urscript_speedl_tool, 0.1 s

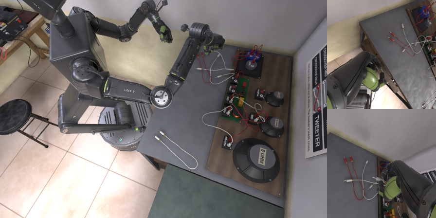R 192 623 644, 14 99 -2, 71 -9 70, 0, tips 18 35 106, 20 55 108, 7 45 63, -10 43 56, -22 42 51. L -38 688 811, 12 46 -88, -57 -70 -44, 4, tips 17 -33 107, 18 -61 108, 7 -43 74, -10 -40 66, -21 -40 59. Base. Camera 807, -8 88 46, 100 9 0

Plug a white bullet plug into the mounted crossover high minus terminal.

speedl(in_tool([-0.217, -0.026, 0.069, -0.10, -1.15, -0.01]), a=5) # right
rq_move(255) # right
set_thumb([-0.007, -0.005, 0.010]) # right
set_index([0.000, 0.000, 0.000]) # right
set_middle([0.000, 0.000, 0.000]) # right
set_ring([0.000, 0.000, 0.000]) # right
set_little([0.000, 0.000, 0.000]) # right
speedl(in_tool([0.000, 0.000, 0.000, 0.00, 0.00, 0.00]), a=5) # left
rq_move(245) # left
set_thumb([0.000, 0.000, 0.000]) # left
set_index([0.000, 0.000, 0.000]) # left
set_middle([0.000, 0.000, 0.000]) # left
set_ring([0.000, 0.000, 0.000]) # left
set_little([0.000, 0.000, 0.000]) # left
set_base([0.000, 0.000, 0.00])
